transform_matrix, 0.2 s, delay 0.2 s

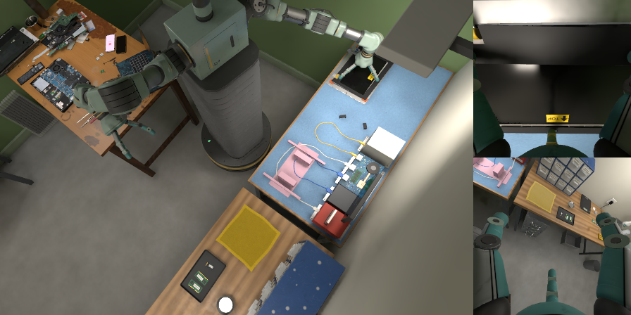R 201 -515 452, 78 4 -63, 11 -99 8, 142, tips 0 -82 147, 71 41 147, -71 41 147. L 409 640 7, 0 -1 -100, -67 74 0, 142, tips 0 109 127, 96 -56 128, -98 -58 126. Base. Camera 800 -374 1379, -31 12 -94, 63 77 -11
right matrix: 0.618 0.113 0.778 0.201 0.130 -0.991 0.041 -0.515 0.775 0.076 -0.627 0.452; gripper: 0.142; thumb: 0.000 -0.082 0.147; index: 0.071 0.041 0.147; middle: -0.071 0.041 0.147
left matrix: -0.744 -0.668 -0.003 0.409 -0.668 0.744 -0.008 0.640 0.007 -0.004 -1.000 0.007; gripper: 0.142; thumb: 0.000 0.109 0.127; index: 0.096 -0.056 0.128; middle: -0.098 -0.058 0.126
base: 0.000 0.000 0.000

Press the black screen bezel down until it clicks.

right matrix: 0.619 0.113 0.777 0.202 0.131 -0.991 0.040 -0.515 0.774 0.077 -0.628 0.452
left matrix: -0.743 -0.669 -0.031 0.406 -0.669 0.743 -0.006 0.636 0.028 0.016 -0.999 -0.013; index: 0.096 -0.054 0.129; middle: -0.094 -0.054 0.130
